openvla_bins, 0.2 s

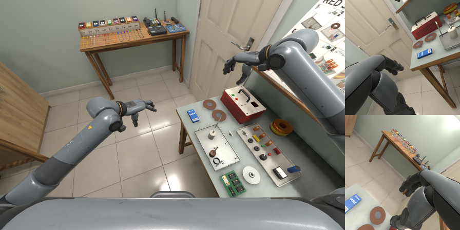R 265 -169 561, -6 48 87, -50 -77 40, 57, tips 17 10 123, 27 84 125, 6 84 125, -16 83 121. L -137 7 635, 15 45 88, -69 69 -24, 96, tips 16 13 122, 29 -106 124, 6 -107 125, -13 -40 67. Base. Head 0 54. Camera 1468, 0 -58 -81

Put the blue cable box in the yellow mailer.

128 128 128 128 128 128 151 128 128 128 128 128 128 128 128 128 128 128 128 128 128 128 128 128 128 255 128 128 128 128 128 128 128 128 128 128 128 128 141 128 127 128 128
